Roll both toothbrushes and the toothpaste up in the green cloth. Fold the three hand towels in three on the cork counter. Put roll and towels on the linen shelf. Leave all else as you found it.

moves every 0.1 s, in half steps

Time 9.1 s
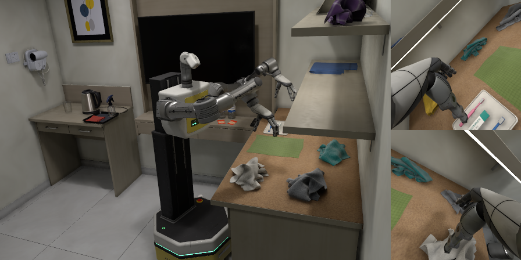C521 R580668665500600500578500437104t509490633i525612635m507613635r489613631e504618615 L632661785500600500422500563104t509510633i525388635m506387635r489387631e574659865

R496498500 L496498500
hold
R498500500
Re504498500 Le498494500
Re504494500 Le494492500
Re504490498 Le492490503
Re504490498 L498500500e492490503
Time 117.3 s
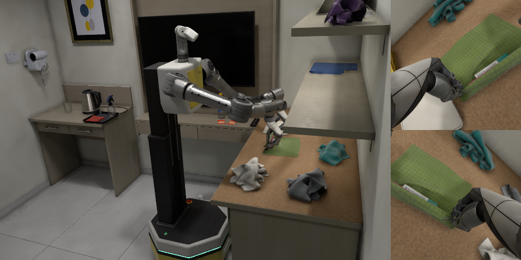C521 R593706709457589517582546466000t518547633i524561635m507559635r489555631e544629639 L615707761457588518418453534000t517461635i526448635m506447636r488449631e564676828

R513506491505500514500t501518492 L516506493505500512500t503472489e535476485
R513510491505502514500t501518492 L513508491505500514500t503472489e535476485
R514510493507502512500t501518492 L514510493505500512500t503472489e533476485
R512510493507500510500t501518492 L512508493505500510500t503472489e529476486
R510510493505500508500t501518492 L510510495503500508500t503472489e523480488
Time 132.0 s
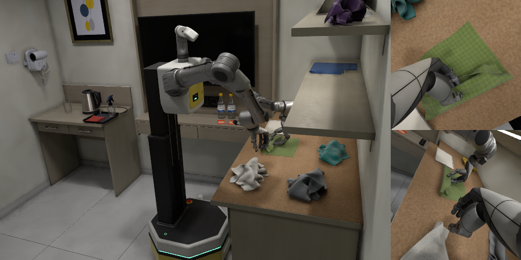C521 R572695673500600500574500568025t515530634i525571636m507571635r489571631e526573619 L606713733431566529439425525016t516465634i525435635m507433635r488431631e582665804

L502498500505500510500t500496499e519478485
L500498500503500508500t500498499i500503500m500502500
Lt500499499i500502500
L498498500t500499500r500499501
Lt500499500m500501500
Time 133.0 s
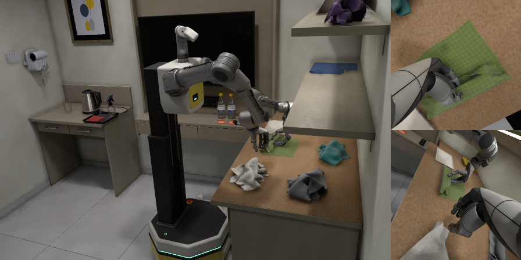C521 R572695673500600500574500568025t515530634i525571636m507571635r489571631e526573619 L606713733427561530444421523016t516467634i525436635m507434635r488430631e584662802

hold
hold
Lt500499500i500501499m500501500
hold
L500498500500500498500i500499500m500499500e508490499
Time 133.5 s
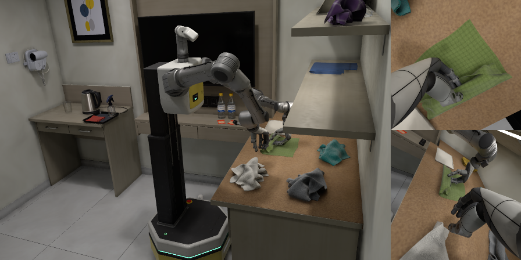C521 R572695673500600500574500568025t515530634i525571636m507571635r489571631e526573619 L606713733427561530443421523016t516467634i525436635m507434635r488430631e584662802

L502496500t500502500i500494500m500496500r500498500e512482501
L504494500498500496500t499505500i500491500m500492500r500496500e512480505
L504494498498500494500t499506500i500491500m500492500r500495500e510482505
L506494498495500492500e508488505
L508492497495500490500m500495501
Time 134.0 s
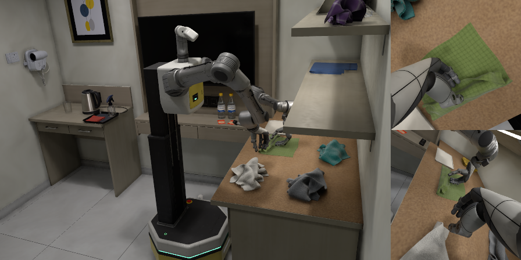C521 R572695673500600500574500568025t515530634i525571636m507571635r489571631e526573619 L608712733430565529440424525030t515473634i525426635m507427635r488425632e587658804

L510492497495500490500m500496501
L508492497497500492500
L506494498497500492500m500501500
L502494498
hold
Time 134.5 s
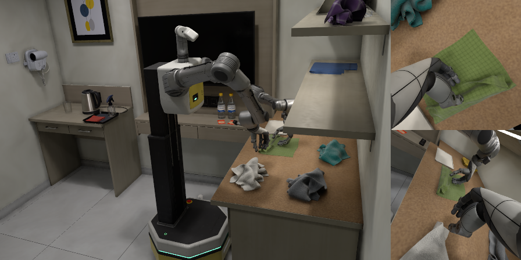C521 R572695673500600500574500568025t515530634i525571636m507571635r489571631e526573619 L610711732434570528435429527032t515473634i525425635m507425635r488425632e587658805

hold
hold
R498500504500502500500t500498500i500502500m500502500r500502500 L500496502498500496500t500502500i500498500m500498500r500498500
R500502506500506500500t499495500i500505500m500505500r500506500 L502494502498500494500t499505500i500495500m500495500r500495500
R503504512500510500500t499492500i500508500m500508500r500509500e470556454 L504490506495500490500t499505500i500495500m500494500r500495500
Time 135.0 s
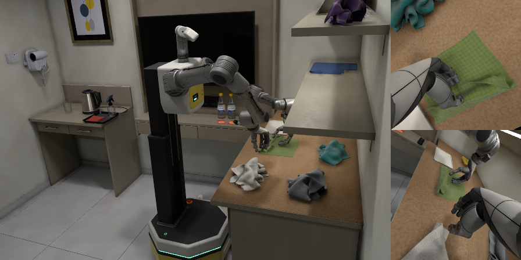C521 R573695674500600500575500566031t515527634i525575636m507575635r489576631e524576616 L611711732436572527433431528038t514477634i525422635m507422635r488421632e587657806

R504504506500512500500t499493500i500507500m500507500e460572445 L504486506495498486500m500496500
R510502505500516498500r500504500 L507482508493498482500
R513502507500520500500i500502500 L509482509493500481500
R517504511500522500500t500499500 L511482511493500481500
R521504510500522498500 L511482511491500481500
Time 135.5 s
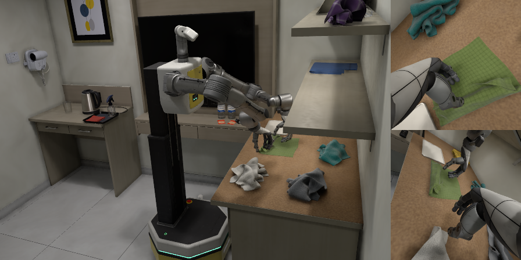C521 R577697675499600500585501553043t514521634i525581636m507580635r489581631e516592606 L614707734449583521423444531043t514479634i525420635m507419635r488419632e586657813

R523504510500524498500 L513484513490500479500
R523504512500524498500 L513486513493500481500
R523504512500522498500 L513490513493500482500
R523504514500522500500 L513496513493500484500
R527504516500522500500 L515498515493500484500
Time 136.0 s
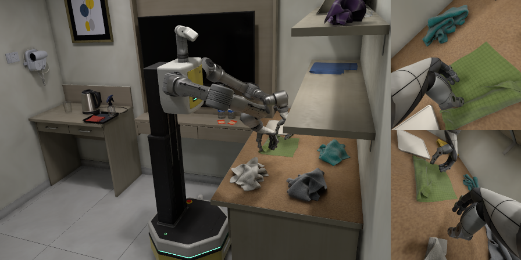C521 R583698678499600501594500534043t514521634i525581636m507580635r489581631e518602606 L618705736463592515415460535043t514479634i525420635m507419635r488419632e584657821

R532506522500524500500 L519498517495500484500
R536506525498526498500 L522500520495500484500
R538508529498528498500 L522502522495500484500
R542508531500528498500 L526500524493500486500
R544508531500528500500 L526502524493500486500
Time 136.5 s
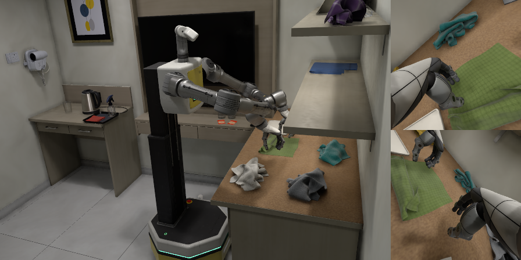C521 R594700685500600501599500511043t514521634i525581636m507580635r489581631e527610613 L625706742475596510411473537043t514479634i525420635m507419635r488419632e581657828

R547508533500528500500 L528502524495500486500
R547508533500528498500 L526504524495500484500
R547510533498528498500 L526504522495500486500
R544510531498528498500 L524504522495500486500
R542510529500526498500 L524504520495500488500
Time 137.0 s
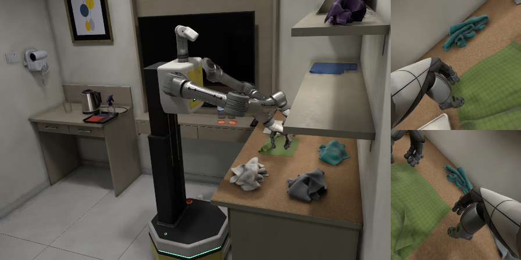C521 R605703692500600500599500488043t514521634i525581636m507580635r489581631e538617626 L632707747486599506409485538043t514479634i525420635m507419635r488419632e577658834

R538510525500522498500 L519504519495500488500
R532510522500520498500 L517502513495500490500
R527510518500518498500 L515504511495500490500
R523512512500514500500 L511506509497500492500
R519512509500512500500 L506508506497500492500
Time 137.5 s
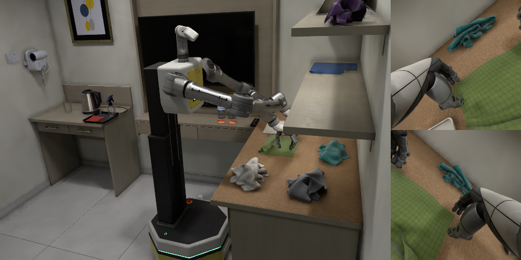C521 R615707698499600500595501470043t514521634i525581636m507580635r489581631e544622637 L638709751495600502408494538043t514479634i525420635m507419635r488419632e575659838

R512516505500510498500 L506510502498500494500
R510518503500510498500 L504512500498500494500
R510520503500508500500 L504514502
R508518503500508500500 L502516502498500496500
R504514504 L502512500498500496500
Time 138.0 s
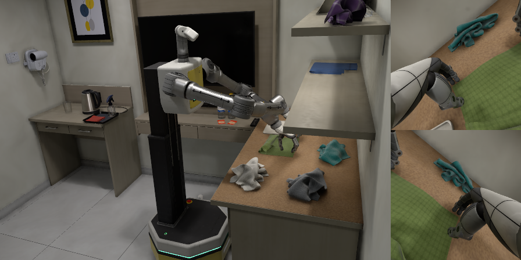C521 R618712699500600500593501463043t514521634i525581636m507580635r489581631e546626642 L640713751499600500408499539043t514479634i525420635m507419635r488419632e572661838

R502510502500504498500 L500508498
hold
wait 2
L498498500
hold
R498502500 L496500500
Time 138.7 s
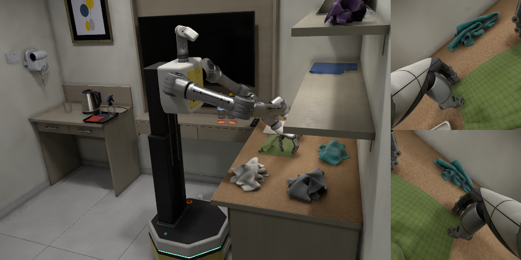C521 R618713699500600500592500461043t514521634i525581636m507580635r489581631e547627644 L640714751499600500408499539043t514479634i525420635m507419635r488419632e572662838

R498508500 L496504498500498498500
R496512500 L496508498e502502496
R496514500 L496510498
R498514500 L496508500500500498500
R498510500 L494508498
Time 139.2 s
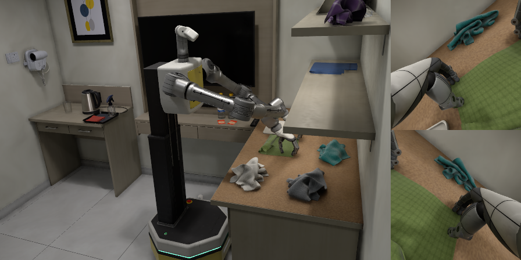C521 R618716700500600500592500462043t514521634i525581636m507580635r489581631e547629645 L640716751500600500407500538043t514479634i525420635m507419635r488419632e571663838

R496504498
R496500498
L498498500
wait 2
R498500500 L498500500
R498502500 L498504500t500501500
L498506500
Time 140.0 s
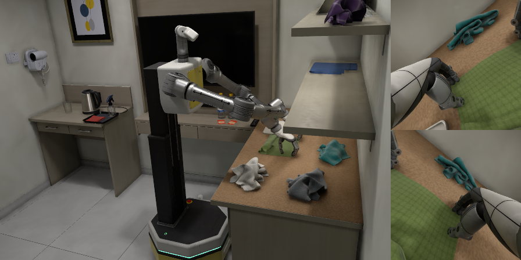C521 R618717700500600500592500461043t514521634i525580636m507580635r489581631e546630645 L640717751501600500407501538043t514479634i525420635m507419635r488419632e571664838

R496502498 Li500499500
hold
R498504498
Rm499500500
Lt500501500
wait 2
Rt501503500i500496500m500497500r500496500 Lt501497500i500503500m500503500r500504500
R498502498t501505500i500495500m500496500r500495500 Lt501495500i500504500m500505500r500506500
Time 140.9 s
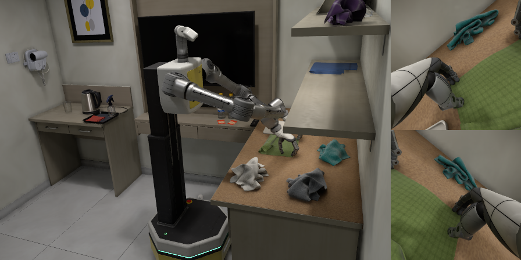C521 R618717700501600500592499462043t514521634i525581636m506580635r489580631e546630645 L640717751501600500407501538043t514479634i525420635m507420635r488420632e571664838

Rm500496500r500495500 L496506500i500505500
Rt501505500i500494500m500495500r500495500 Li500505500m500505500r500506500
R496502500t501504500i500494500m500496500r500495500 Lt501495500i500505500m500505500r500506500
Rt501504500i500493499m500495500r500495500 L498504500t501494500i500505500m500505500r500506500
R496504500t501504500i500492499m500495500r500495500 Li500505500m500505500r500506500
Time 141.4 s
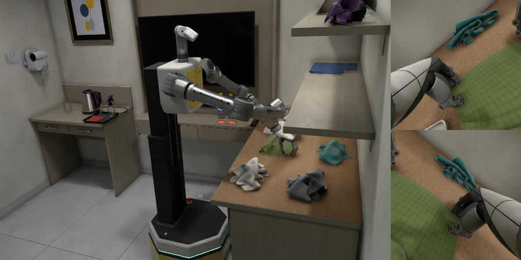C521 R618717700501600500592499461029t515528634i525574636m506572635r489571631e547630645 L639717751501600500407501538033t514477635i525427636m507428635r488431632e571664838

Rt501504500m500495500r500495500 Lt501493500i500506500m500505500r500506500
Rt501505500i500495500m500495500r500495500 Lt501493500i500506500m500505500r500506500
R498502498t501505500i500496500m500495500r500495500 Lt501492500i500506500m500505500r500506500
Rt501506500i500495500m500495500r500495500 Lt501494499i500506500m500505500r500506500
Rt501506500i499495500m500495500r500495500 Lt501496499i500507500m500505500r500506500
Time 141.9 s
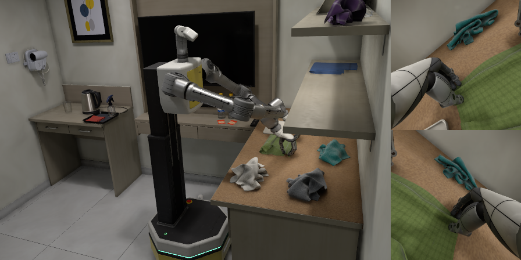C521 R618717700500600500592500462019t515531635i525567635m506565635r489563631e546630645 L639717751500600500407501538023t514474635i525434636m507435635r488440632e571664838

Rt501507500i499495500m500495500r500495500 Li499507499m500505500r500506500
R500504498t501503499i500495500m500495500r500495500 Li499508499m500506500r500506499
Ri500494500m501495500r500495500 Li500503499m500506500r500505499
R498502498i500494500m501495500r500495500 Lm500506500
Ri500494500m500495500r500494500 Li500499500m500506500
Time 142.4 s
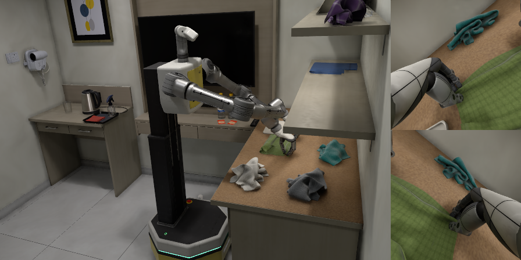C521 R618717699500600500592500461007t516534634i525559636m507556636r489555632e546630645 L640717751501600500407501538012t515471634i525441635m507444636r488448631e571664838

Ri500493499m500495500 Lm500506500
R496504500t500501500i500493499m500497500 L494506500t501493499i499502499m500501499
Rt501506499i499496498m500499499 Lt501488498i499505499m499501499
Rt501511498i498495498m499498499 Lt501487497i499506498m499501498
Rt501512497i499496498m499497499 Lt501489498m500502499
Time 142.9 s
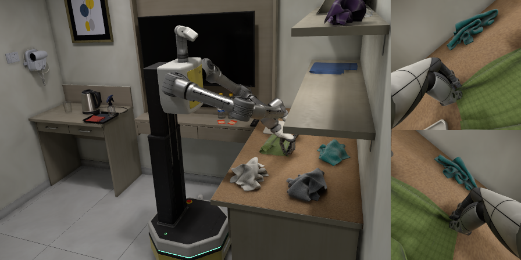C521 R618717700500600500592500462000t516536634i524551635m506553635r489551632e547630645 L639717751501600500407501538000t517462633i524446634m506447634r488449631e570664838

Rt501512497 Lt500493498i500503499
R498504498t501512497 L498504498t500494499
Rt501512497i499496499m500496499 Lt500494499m500502500
R496504500t501512497 L498506500t500493499
Rt501512497 L496506500t500493498i499503499m499503499
R494506500t501512497 L494506500t500493498
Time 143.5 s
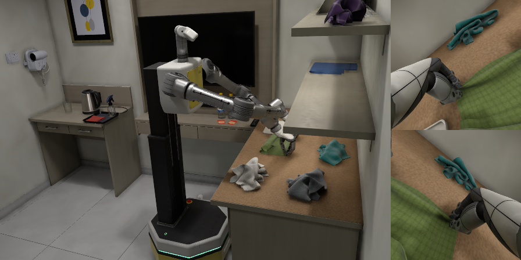C521 R618717700500600500592500461000t516537634i525552635m506552635r489551632e547630645 L639717751501600500407501538000t517462633i524446634m506447635r488449631e570664838

R492504501t501512497 L494504500t500493498m500504499
Rt501512497 L492504503t500493498
R492504501t501512497 L492506503t500493498
R490504503500500500500t501511497 L490506503t500493498i500504499
R490504503t501512497i498493498m500495498 L490506503t500493498
